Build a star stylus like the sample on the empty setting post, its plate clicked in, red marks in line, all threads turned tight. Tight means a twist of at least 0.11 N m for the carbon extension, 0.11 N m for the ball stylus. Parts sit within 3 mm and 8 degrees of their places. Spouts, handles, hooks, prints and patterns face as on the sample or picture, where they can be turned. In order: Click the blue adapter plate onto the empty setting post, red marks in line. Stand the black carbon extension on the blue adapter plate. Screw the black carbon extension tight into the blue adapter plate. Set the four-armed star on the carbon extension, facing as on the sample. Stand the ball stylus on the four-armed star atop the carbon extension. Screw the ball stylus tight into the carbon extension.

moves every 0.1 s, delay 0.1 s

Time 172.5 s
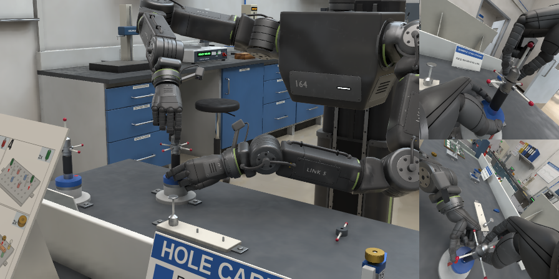C514 R480574535500600499511499401003t508528604i517550606m505538558r491534552l482534547e461510628 L482594534436541565572502570023t513486604i513436606m505463562r492466556l482467550e601590524

Rt505499500i498500500 Li492489498
Rt504497500i499503500
Rt503495500i499505500
Rt501496500i501504500
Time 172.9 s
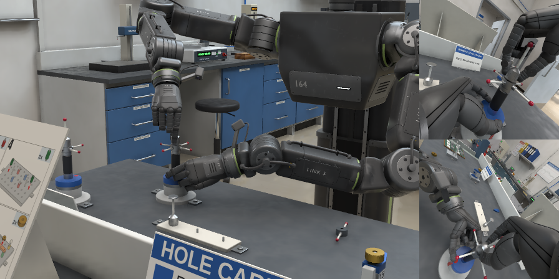C514 R480574535500600499511499401007t512526604i513552606m505538558r491534552l482534547e461510628 L482594534436541565572502570023t513486604i513436605m505463562r492466556l482467550e601590524

Rt495498500i506502500
Rt490502500i510498500
Rt488505500i511495500
Rt492507499i506493499
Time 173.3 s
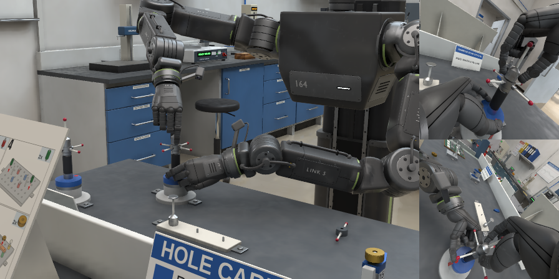C514 R480574535500600499511499401012t509523604i518555606m505538558r491534552l482534547e461510628 L482594535436541565572502570024t513485604i513436605m505463562r492466556l482467550e600590524

Rt500509499i500491498
Rt507512498i495488496 Li492490500
Rt510513498i494486496
Rt511507499i495489497
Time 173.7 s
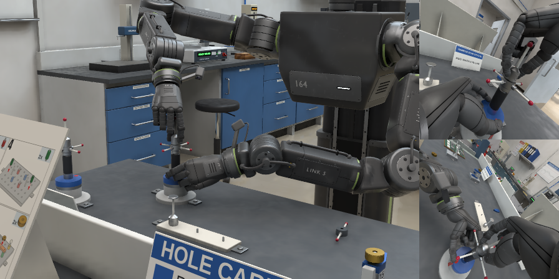C514 R480574535500600499511499401000t504531604i524548605m505538558r491534552l482534547e461510628 L482594535436541565572502570024t513485604i513436605m505463562r492466556l482467550e600590524

Ri495490496
Rt510508498i494489495
Rt510509497
Rt510510496
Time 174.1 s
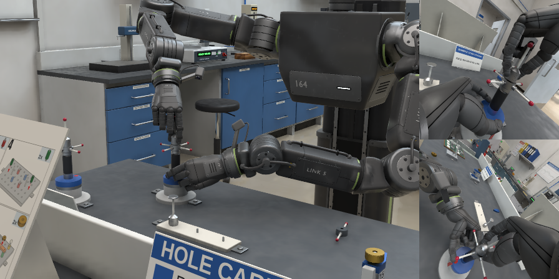C514 R480574535500600499511499401001t506530604i521549606m505538558r491534552l482534547e461510628 L482594534436541565572502570023t513486604i513436606m505463562r492466556l482467550e601590524

Rt510511496i496488495
hold
Rt509513496i498487495 Li492489498
Rt508513495
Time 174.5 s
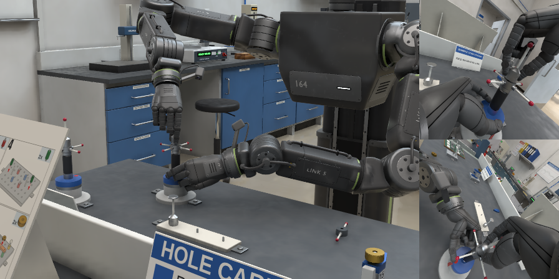C514 R480574535500600499511499401004t509528604i514550606m505538558r491534552l482534547e461510628 L482594534436541565572502570023t513486604i513436606m505463562r492466556l482467550e601590524

Rt504498500i499502500
Rt504495500i499505500 Lt498500501
Rt502495500
Rt497497500i503503500
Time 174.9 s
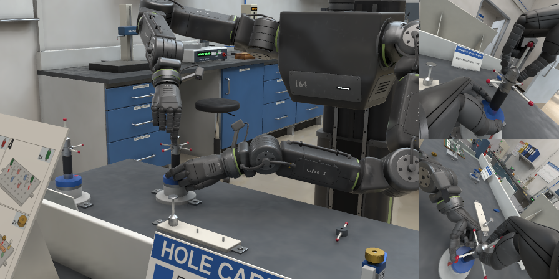C514 R480574535500600499511499401008t513525604i513553606m505538558r491534552l482534547e461510628 L482594535436541565572502570024t513486605i513436605m505463562r492466556l482467550e600590524

Rt491500500i508499500 Lt498500500
Rt488504500i511496500
Rt490506499i509494499 Lt498500499
Rt497508500i503493499
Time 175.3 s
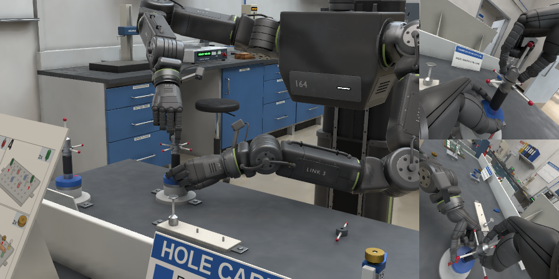C514 R480574535500600499511499401010t506523604i520554606m505538558r491534552l482534547e461510628 L482594535436541565572502570023t513485605i513435605m505463562r492466556l482467550e600590524

Rt505511499i497490498
Rt510513498i494487496 Li492490500
Rt511508498i495489496
hold
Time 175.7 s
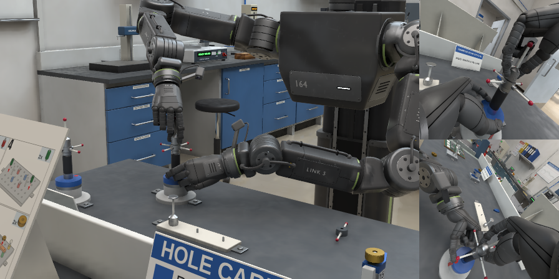C514 R480574535500600499511499401000t504531604i523548606m505538558r491534552l482534547e461510628 L482594535436541565572502570023t513485605i513436605m505463562r492466556l482467550e600590524

Rt510507498i495489496
Rt510508497i495489495
Rt510509497i495489495
Rt510511496i496488495
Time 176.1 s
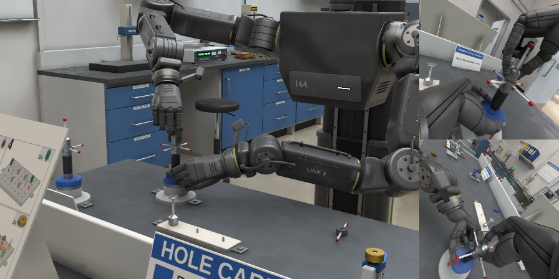C514 R480574535500600499511499401002t506530604i520549606m505538558r491534552l482534547e461510628 L482594534436541565572502570023t513486605i513436606m505463562r492466556l482467550e601590524

Rt510512496
hold
hold
Rt504499500i498501500 Li492489498
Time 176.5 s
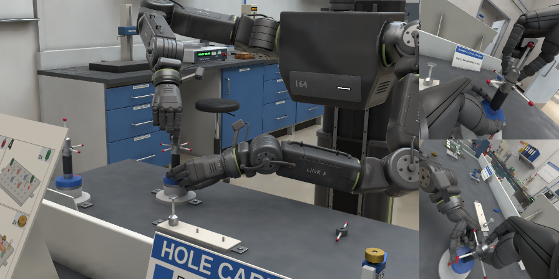C514 R480574535500600499511499401004t510528604i515550606m505538558r491534552l482534547e461511628 L482594534436541565572502570023t513486605i513436606m505463562r492466556l482467550e601590524

Rt504496500i498504500
Rt504495500i499505500
Rt500496499i501503499
Rt493499500i506501500
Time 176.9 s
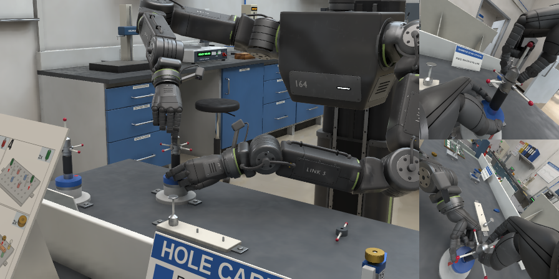C514 R480574535500600499511499401009t513524604i513554606m505538558r491534552l482534547e461510628 L482594535436541565572502570023t513485605i513436605m505463562r492466556l482467550e600590524

Rt488503500i510497500
Rt488505500i511495500
Rt495507499i506493499
Rt503510499i499491498
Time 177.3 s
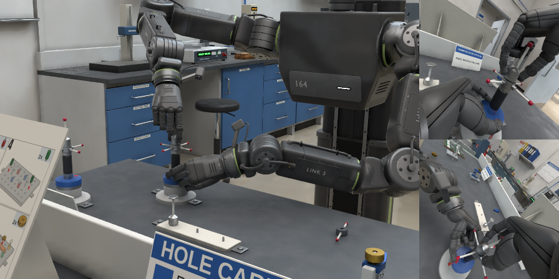C514 R480574535500600499511499401008t503525604i522553606m505538558r491534552l482534547e461510628 L482594535436541565572502570023t513485604i513436605m505463562r492466556l482467550e600590524

Rt509513498i494487496
Rt510512498i494487496
Rt510507499i495490497 Li492490500
Rt510507498i495490496
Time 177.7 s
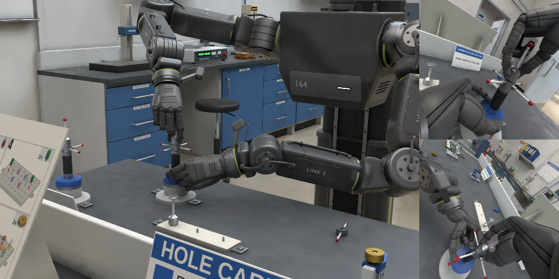C514 R480574535500600499511499401000t504531604i523548605m505538558r491534552l482534547e461510628 L482594535436541565572502570023t513485604i513436605m505463562r492466556l482467550e600590524

Rt511508497 Lt499500500
Ri495489495
Rt510510496
Rt510512496
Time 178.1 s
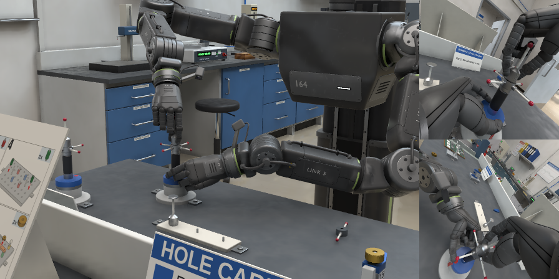C514 R480574535500600499512499401002t507529604i519550606m505538558r491534552l482534547e461510628 L482594534436541565572502570023t513486605i513436606m505463562r492466556l482467550e601590524

Ri498487495
Li492489498
Rt508513495
Rt504497500i499502500
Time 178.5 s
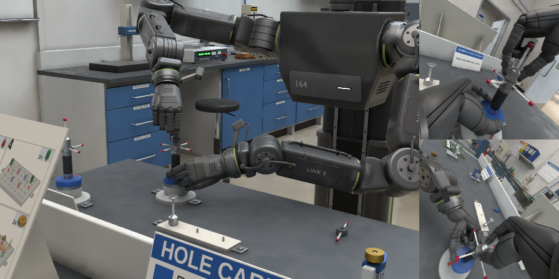C514 R480574535500600499511499401004t511527604i514550605m505538558r491534552l482534547e461511628 L482594534436541565572502570023t513486605i513436606m505463562r492466556l482467550e601590524

Rt503495500i499505500
Rt501495500i500505500
Rt496498500i504502500
Rt490501500i509499500
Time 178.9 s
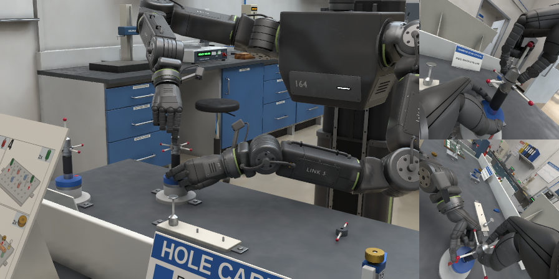C514 R480574535500600499511499401010t514523604i513554605m505538558r491534552l482534547e461510628 L482594535436541565572502570024t513486605i513436605m505463562r492466556l482467550e600590524

R499501499t488505500i512495500
Rt491506500i508494500
Rt499509499i502492498
Rt506512498i495489497 Lt498500500
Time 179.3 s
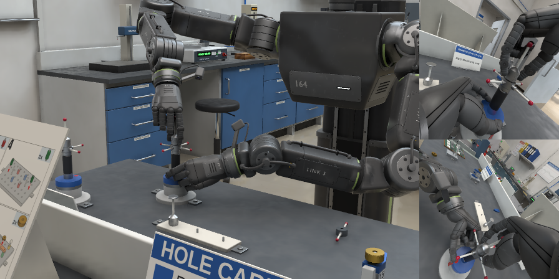C514 R480574535500600499511499401006t502526604i524551606m505538558r491534552l482534547e461511628 L482594535436541565572502570024t513485605i513436605m505463562r492466556l482467550e600590524

Rt510513497i493486495 Li492490500
Rt510507499i494489497
hold
Rt510507498i496490496
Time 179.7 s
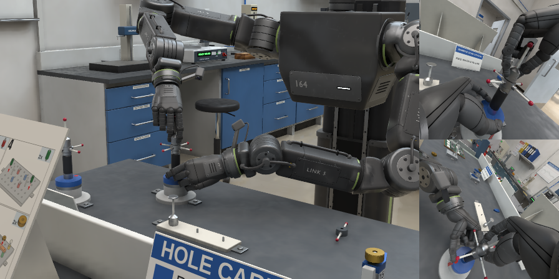C514 R480574535500600499511499401000t504531604i521548606m505538558r491534552l482534547e461511628 L482594534436541565572502570023t513485605i513436606m505463562r492466556l482467550e600590524

Rt510509497i496489495
Rt510510496 Lt498500499
Rt510511496i497488495 Li492489498
Ri497487495
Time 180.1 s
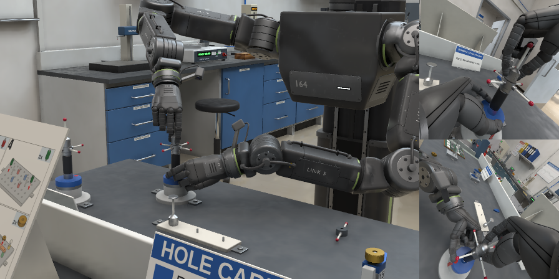C514 R480574535500600499511499401002t507529604i518550606m505538558r491534552l482534547e461511628 L482594534436541565572502570023t513486605i513436606m505463562r492466556l482467550e601590524

Rt510512496
hold
Rt504498500i499501500 Lt498500500
Rt503495500i499504500
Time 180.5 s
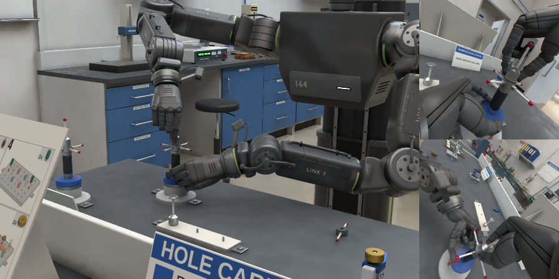C514 R479574535500600499511499401004t512528604i513550606m505538558r491534552l482534547e461511628 L482594535436541565572502570024t513486604i513436605m505463562r492466556l482467550e600590524

Ri499505500
Rt498497499i502503499 Lt498500501
Rt492500500i507501500
Rt488503500i511497500
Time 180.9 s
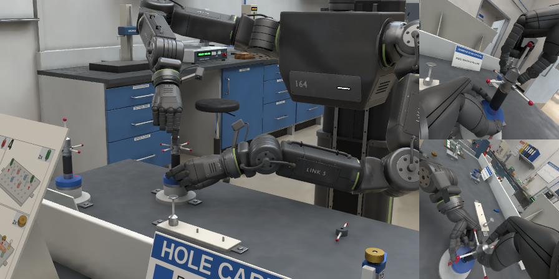C514 R480574535500600499511499401011t514523604i513554605m505538558r491534552l482534547e461511628 L482594535436541565572502570024t512486604i513436605m505463562r492466556l482467550e600590524

Rt489505500i511495500
Rt496507499i505493499
Rt504510499i498490498 Li492490500
Rt510513498i494487496
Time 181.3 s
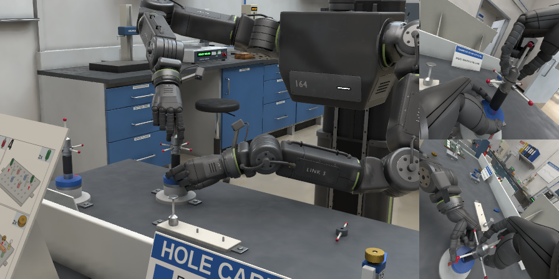C514 R480574535500600499511499401005t501527604i525550605m505538558r491534552l482534547e461511628 L482594535436541565572502570023t513485605i513436605m505463562r492466556l482467550e600590524

Rt511509499i494489497
hold
Rt510508498i495490496 Lt499500500
Ri495489495
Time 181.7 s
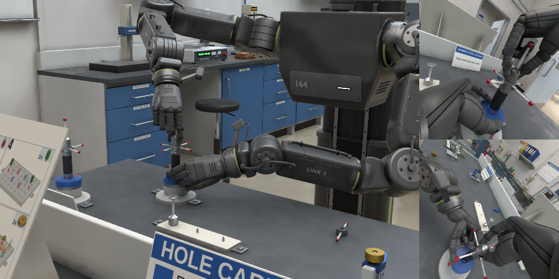C514 R480574535500600499511499401000t505531604i522548606m505538558r491534552l482534547e461511628 L482594534436541565572502570023t512486605i513436606m505463562r492466556l482467550e601590524

Rt510509497 Li492489498
Rt510510496i495488495 Lt499500499
hold
Rt509512495
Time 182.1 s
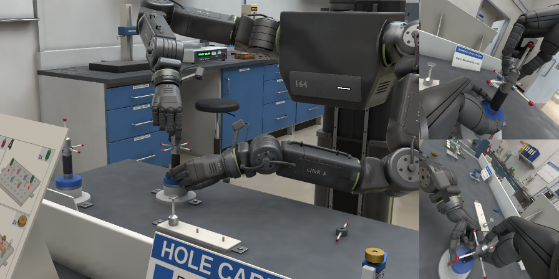C514 R480574535500600499511499401003t507529604i518550606m505538558r491534552l482534547e461511628 L482594534436541565572502570023t513485605i513436605m505463562r492466556l482467550e600590524

Rt509513495
Rt505499500i499501500
Rt504497500i498503500
Rt503495500i498505500
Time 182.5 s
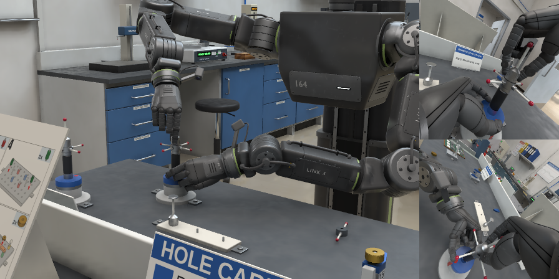C514 R479575535500600499511499401005t511527604i514551606m505538558r491534552l482534547e461511628 L482594534436541565572502570024t513486604i513436605m505463562r492466556l482467550e600590524

Rt500496500i500504500
Rt495498500i506502500
Rt489502500i510498500
Rt488505500i511495500 Lt498500501
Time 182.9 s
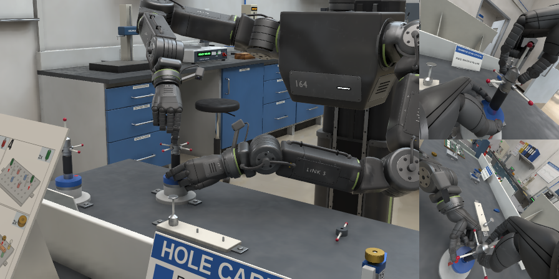C514 R480574535500600499511499401012t512522604i514555606m505538558r491534552l482534547e461511628 L482594535436541565572502570024t513486604i513436605m505463562r492466556l482467550e600590524

Rt493507500i507494499
Rt501509499i500491498
Rt508512498i495488496
Rt510513497i493486495
